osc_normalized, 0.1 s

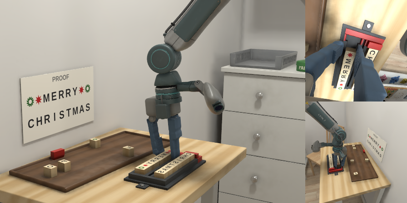R 510 98 30, -12 1 -99, -99 4 12, 30. Camera 57 1133 394, 44 -88 -20, -89 -45 1

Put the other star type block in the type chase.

[0.001, 0.001, 0.030, 0.000, 0.000, 0.000, 0.13]
